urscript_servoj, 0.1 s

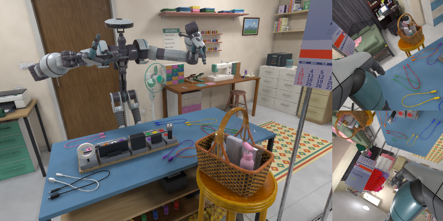R joints 75 70 -49 107 -19 32 -67, 726 -244 560, 39 64 66, 21 64 -74, 85, tips 21 -14 152, 22 129 153, 8 54 93. L joints 87 58 -42 105 63 -92 34, 730 360 431, 0 0 -100, -100 0 0, 86, tips 21 14 152, 22 -129 153, 9 -55 93. Torso joints 518. Base. Camera 1830 -459 576, -84 42 -35, 46 89 -4
servoj([1.3055, 1.2239, -0.8495, 1.8738, -0.3259, 0.5610, -1.1676]) # right
rq_move(72) # right
set_thumb([0.021, -0.014, 0.152]) # right
set_index([0.022, 0.129, 0.153]) # right
set_middle([0.008, 0.054, 0.093]) # right
servoj([1.5239, 1.0108, -0.7361, 1.8310, 1.1048, -1.6104, 0.6005]) # left
rq_move(72) # left
set_thumb([0.021, 0.014, 0.152]) # left
set_index([0.022, -0.129, 0.153]) # left
set_middle([0.009, -0.055, 0.093]) # left
set_torso([0.518])
set_base([0.000, 0.000, 0.0000])

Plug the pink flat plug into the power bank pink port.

servoj([1.2256, 1.2540, -0.8115, 1.8745, -0.0895, 0.4219, -1.0010]) # right
rq_move(73) # right
set_middle([0.009, 0.054, 0.093]) # right
servoj([1.5198, 1.0109, -0.7383, 1.8304, 1.1036, -1.6084, 0.6005]) # left
set_index([0.022, -0.130, 0.153]) # left
set_torso([0.520])
